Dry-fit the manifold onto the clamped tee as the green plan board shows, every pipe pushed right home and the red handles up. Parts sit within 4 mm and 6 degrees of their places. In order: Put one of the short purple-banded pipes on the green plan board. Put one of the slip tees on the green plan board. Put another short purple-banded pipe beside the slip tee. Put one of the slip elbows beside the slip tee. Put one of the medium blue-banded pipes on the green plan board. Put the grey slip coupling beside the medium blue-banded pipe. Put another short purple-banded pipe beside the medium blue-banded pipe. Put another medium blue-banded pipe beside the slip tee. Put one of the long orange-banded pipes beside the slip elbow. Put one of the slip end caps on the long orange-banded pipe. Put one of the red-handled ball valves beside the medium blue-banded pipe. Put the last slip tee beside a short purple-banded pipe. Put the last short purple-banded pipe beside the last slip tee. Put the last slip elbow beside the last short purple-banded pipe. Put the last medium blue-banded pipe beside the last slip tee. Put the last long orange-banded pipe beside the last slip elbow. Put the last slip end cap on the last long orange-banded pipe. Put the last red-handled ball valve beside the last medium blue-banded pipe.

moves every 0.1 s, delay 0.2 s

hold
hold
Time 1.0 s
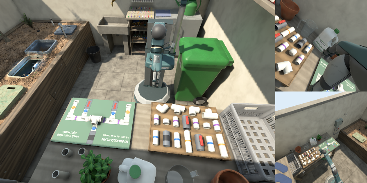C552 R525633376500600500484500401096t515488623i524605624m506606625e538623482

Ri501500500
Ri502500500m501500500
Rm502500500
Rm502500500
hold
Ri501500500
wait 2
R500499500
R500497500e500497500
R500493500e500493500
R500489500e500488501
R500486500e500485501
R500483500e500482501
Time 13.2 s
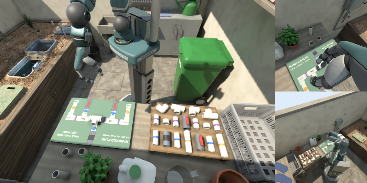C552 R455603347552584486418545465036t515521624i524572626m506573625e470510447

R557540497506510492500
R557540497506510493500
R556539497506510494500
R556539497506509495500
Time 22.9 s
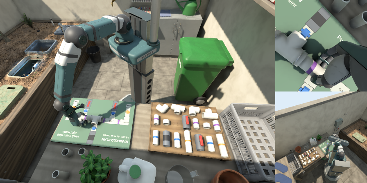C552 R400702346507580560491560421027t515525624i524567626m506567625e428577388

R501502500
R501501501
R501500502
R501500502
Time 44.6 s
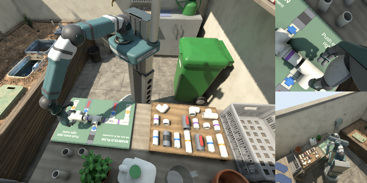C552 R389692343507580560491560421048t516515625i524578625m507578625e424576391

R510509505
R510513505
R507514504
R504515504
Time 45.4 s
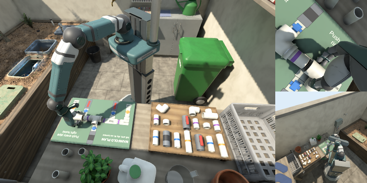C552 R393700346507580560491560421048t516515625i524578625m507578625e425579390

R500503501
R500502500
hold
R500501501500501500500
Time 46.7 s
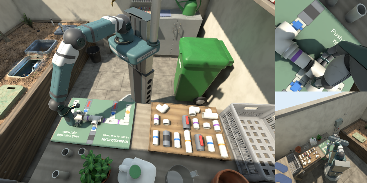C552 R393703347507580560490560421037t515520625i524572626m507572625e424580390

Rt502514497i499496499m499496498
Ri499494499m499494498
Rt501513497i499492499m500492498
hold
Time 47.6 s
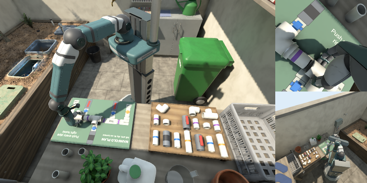C552 R393703347507580560490560421035t516521624i523571626m507571625e424580390

R505501500
R504501500
R503501500
R502500499
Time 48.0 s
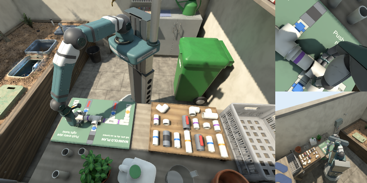C552 R395703347507580560491560421035t515521624i523571626m507571625e425580389

R502500498
hold
R501501498
R502501498
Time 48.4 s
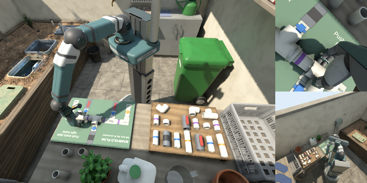C552 R396703346507580560491560421035t515521624i523570626m507571625e426579389

hold
R503500500
R503500501
R503500501
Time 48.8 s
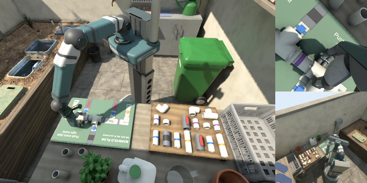C552 R396703346507580560491560421035t514520624i523570626m507571625e426580389

hold
hold
R500500501
Rt503515497i500495498m499495498
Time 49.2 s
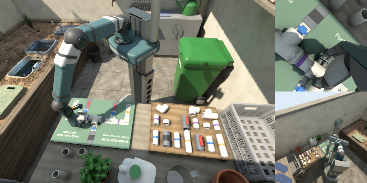C552 R397703346507580560491560421035t515520624i523570626m507571625e426579388

hold
R504499500500502500500
R507499500500504500500
R508499500
R507499500t500513498i499493499m500494498
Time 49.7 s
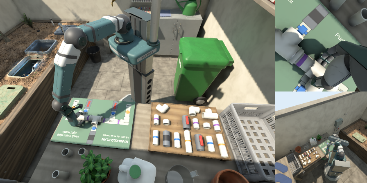C552 R398703346507580560490560421035t516521624i524571625m506571625e426579388

R506500500
R504500500
R503499500
R503500500
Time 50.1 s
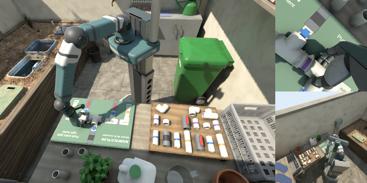C552 R401703346509580560488560421035t516521624i523571625m506571625e428577388

R503500500
hold
hold
R501500501t502510498i500495499m500495499
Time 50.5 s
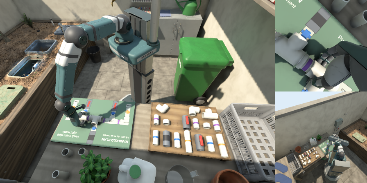C552 R402703346509580560488560421035t514521624i523571625m506572625e428577388

Rt501503500i500498500m500498500
R501499500t500499500i500501500m500501500
R501498500t500497500i500503500m500503500
R500498500t500495500i500505500m500505500
R500497499t501495500i500506500m500506500
R499494497i500504500m500503500
R499491495
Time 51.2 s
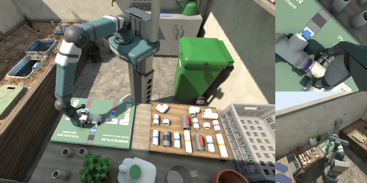C552 R402702346509580560488560421041t514519624i523574625m506575625e428577388

R497487494t501500500
R495484494
R491482496
R490483499
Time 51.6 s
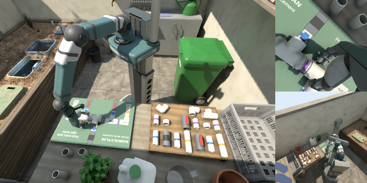C552 R401699344509580560488560421048t515515624i523578625m506578625e429575388

R493489501
hold
hold
hold
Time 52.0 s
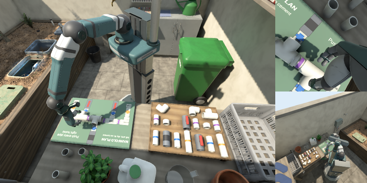C552 R398692343509580560488560421048t515515624i523578625m506578625e428572389

R506493500t500488500i500512500m500512500
R515486500499500501500t500486500i500514500m500514500
R532485499497501502500
R548488499495501503500
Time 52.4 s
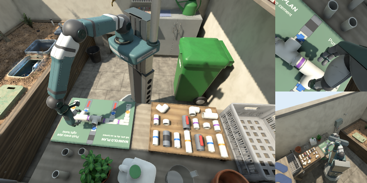C552 R399690343509580559488560421058t515511625i523584626m506584626e428571389

R560491498493501503500
R565493499491501503500
R567494499489501503500
R568494499488502502500
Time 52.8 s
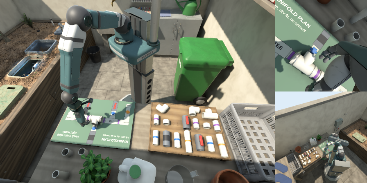C552 R420686343506585552485553416075t515502624i523592625m506592625e439558389

R568495499487502500500
R569495499486502499500
R568495499486501498500
R569495499486501496500
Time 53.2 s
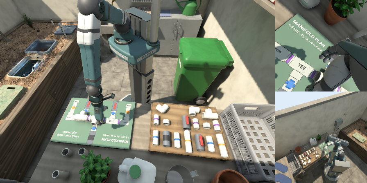C552 R447684342505593536482536408075t515501624i523592625m506592625e454547390

R568496499486501494500
R569496499486500493500
R569496499487500491500
R568496499488499490500
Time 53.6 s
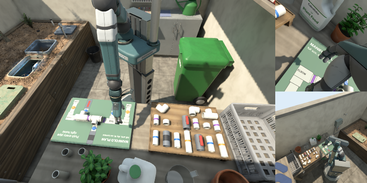C552 R475682341511598516483518403075t515501624i523592625m506592625e469543391

R567497499490499489500
R564497499492498489500
R556497499494498490500
R546497499496498492500
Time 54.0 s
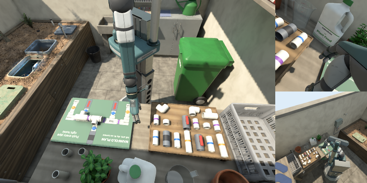C552 R503680340525597501485504401075t515501624i523592625m506592625e484543391

R534498499497499494500
R524499500498499495500
R513500501
hold
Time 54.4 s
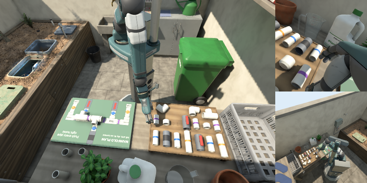C552 R520679339535594496488500401075t515501624i523592625m506592625e494546391

hold
R500500500
R501501500
R503509500
R506518500500500499500
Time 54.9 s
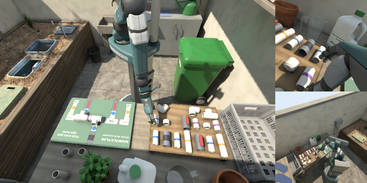C552 R522679339536593496488500401075t515501624i523592625m506592625e496546392

R508523499500500498500
R508524499
R506520500
R503517501500500499500
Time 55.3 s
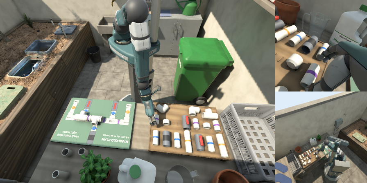C552 R525687339538593496488500401075t515501624i523592625m506592625e498552389

R501512500
R500508500
R500504500
R500502500
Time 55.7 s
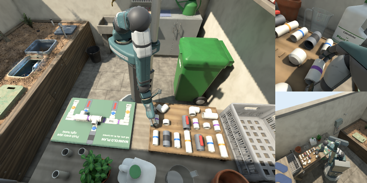C552 R526693339539592496488500401075t515501624i523592625m506592625e500559386

hold
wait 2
Rt500505500i500495500m500495500
hold
Rt500505500m500495500
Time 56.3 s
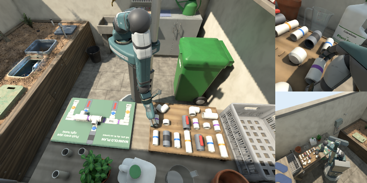C552 R526694339539592496488500401075t515501624i523592625m506592625e501560385

Rt500504500i500495500m500495500
Rt500504500i500495500m500495500
Rt500504500m500495500
Rt500504500i500495500m500495500
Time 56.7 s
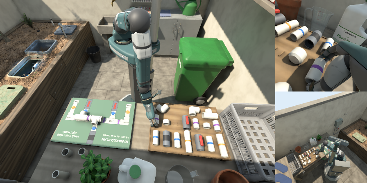C552 R526694339539592496488500401065t515507624i523587625m506586625e501560385

Rt500499500i500495500m500499500
hold
Rt500503500i501500500m500498500
Rt500509500i500499500m500496499
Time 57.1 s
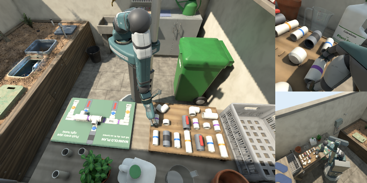C552 R526694339539592496488500401058t515509624i523581625m506582626e501560385

Rt500512500m500495499
Ri500497500
Rt500509499i500495499m500494499
hold
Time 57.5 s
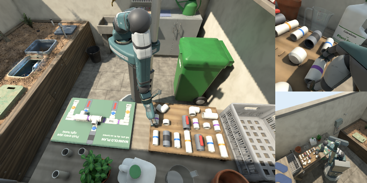C552 R526694339539592496488500401055t515511625i523581626m506581625e501560385

hold
Rt501508499i500494500m500494499
R499495501
R496485502
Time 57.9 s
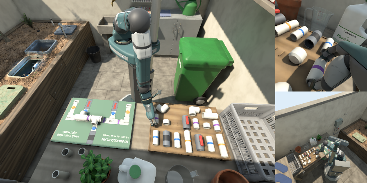C552 R526694339539592496488500401050t515514624i523579625m507580625e501560385

R485479507499501501500
R468482515499503502500
R453489522499505503500
R444497526500507504500
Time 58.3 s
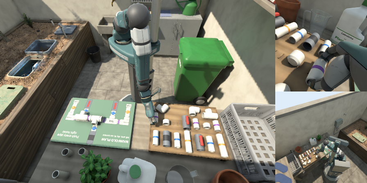C552 R524689340538592495488500401049t516515624i523578625m507579625e499555387

R440504528500508504500
R439507529500509504500
R439508528500510505500
R438508528501511505500
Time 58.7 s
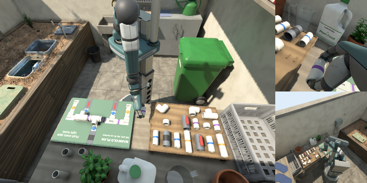C552 R502687350533594491479498402049t516515624i523578625m507578625e487551386

R437508529501512506500
R438508529501512506500
R438508528502512507500
R437508528502512508500
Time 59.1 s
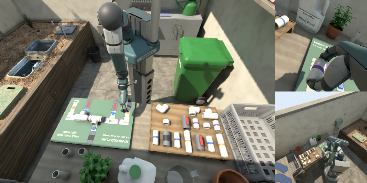C552 R477690362525596487464496407049t516515624i523578625m507578625e471554383

R437509528503512508500
R437509528504512508500
R438509528504511508500
R440509527504510508500
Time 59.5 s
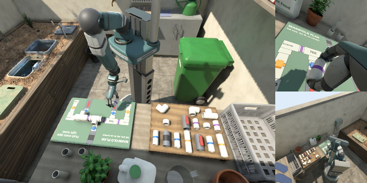C552 R452694373513598486449494414049t516515624i523578625m507578625e449559384

R446510525505508508500
R454511521505507506500
R467513515503505504500
R480514508502502503500
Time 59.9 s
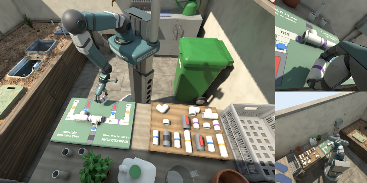C552 R428697384501600491438493422049t516515624i523578625m507578625e429562393

R491511504
R496505502
hold
R499499501500500500500
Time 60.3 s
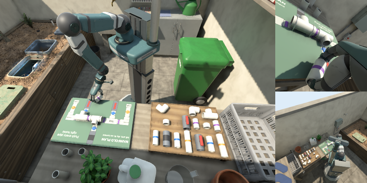C552 R419703388496600495435493424049t516515624i523578625m507578625e421567396

hold
R500501500499500500500
R500504500498500501500
R500505500
